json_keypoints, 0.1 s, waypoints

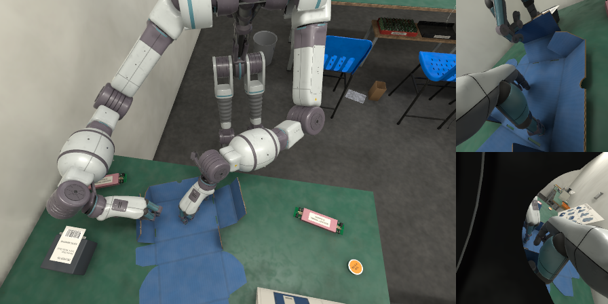R 632 -460 119, 2 9 -100, 19 98 10, 29, tips 24 24 134, 24 92 135, 8 55 94. L 608 -298 21, 1 0 -100, -68 74 0, 69, tips 20 3 154, 20 -118 155, 8 -54 86. Base. Camera 897 -194 930, -50 6 -86, 15 99 -2
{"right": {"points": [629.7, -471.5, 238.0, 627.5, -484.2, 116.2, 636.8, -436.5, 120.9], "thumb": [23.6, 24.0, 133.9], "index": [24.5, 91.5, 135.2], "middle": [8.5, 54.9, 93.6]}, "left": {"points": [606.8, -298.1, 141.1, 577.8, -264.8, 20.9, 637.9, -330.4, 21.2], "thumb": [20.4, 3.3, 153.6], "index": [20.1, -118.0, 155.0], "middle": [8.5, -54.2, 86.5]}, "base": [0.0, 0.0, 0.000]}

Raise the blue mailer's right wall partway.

{"right": {"points": [629.6, -434.5, 237.8, 627.1, -444.3, 116.1, 636.8, -399.4, 121.0], "thumb": [23.7, 25.0, 132.8], "index": [24.7, 91.3, 135.7], "middle": [8.5, 54.4, 93.1]}, "left": {"points": [607.9, -296.0, 123.0, 583.1, -267.4, 3.2, 633.4, -322.3, 2.8], "thumb": [21.4, -6.5, 154.5], "index": [22.1, -109.9, 156.1], "middle": [8.5, -54.2, 82.5]}, "base": [0.0, 0.2, 0.001]}
